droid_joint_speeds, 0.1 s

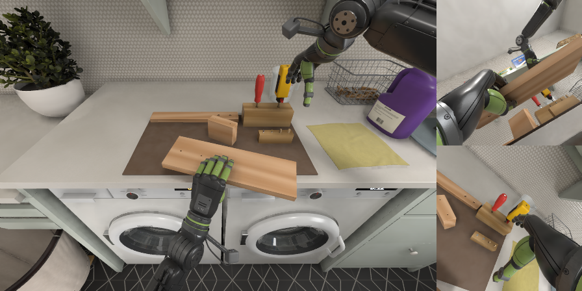R joints 116 41 -96 83 83 -77 42, 593 -225 212, 1 -2 -100, 100 1 1, 96, tips 15 -24 117, 21 117 118, 4 117 119, -13 118 115, -28 115 94. L joints -6 3 -33 116 14 18 -24, 434 -27 80, 92 -39 0, 4 10 -99, 12, tips 16 -31 125, 21 -58 125, 5 -58 124, -13 -57 121, -27 -56 109. Torso joints 460. Base. Head 0 41. Camera 106 -3 439, 75 0 -66, 0 -100 0

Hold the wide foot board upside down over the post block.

[0.00, 0.01, 0.00, 0.01, 0.00, 0.00, 0.00, 0.00, 0.000, 0.000, 0.000, 0.000, 0.000, 0.000, 0.000, 0.000, 0.000, 0.000, 0.000, 0.000, 0.000, 0.000, 0.000, 0.89, 0.69, 0.08, 0.20, 0.16, -0.65, 0.38, 1.00, 0.000, 0.000, 0.000, 0.000, 0.000, 0.000, 0.000, 0.000, 0.000, 0.000, 0.000, 0.000, 0.000, 0.000, 0.000, 0.000, 0.000, 0.000, 0.00, 0.00, 0.00]
